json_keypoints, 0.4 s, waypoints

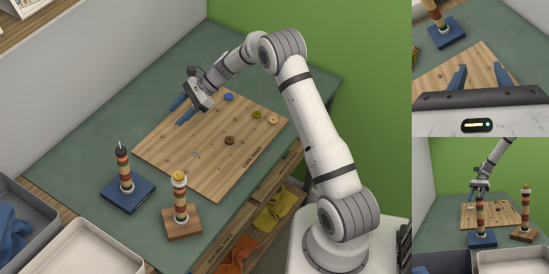R 561 -393 921, 63 44 -64, 58 -82 0, 53. Base. Camera 242 740 2175, 13 -64 -76, -98 -20 0
{"arm": {"points": [485.6, -446.0, 998.4, 539.9, -363.4, 921.2, 582.0, -423.2, 921.4]}, "base": [0.0, 0.0, 0.000]}

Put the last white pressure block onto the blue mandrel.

{"arm": {"points": [445.8, -587.9, 931.5, 500.4, -505.6, 854.0, 542.3, -565.6, 854.4]}}
